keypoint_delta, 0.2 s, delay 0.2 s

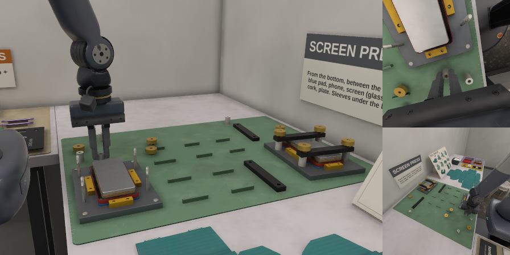R -203 294 713, 0 100 0, -93 0 -37, 14. Base. Camera 320, 0 31 95, 100 -1 0

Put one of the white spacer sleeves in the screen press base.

R493451460496500498504500502 B500500500
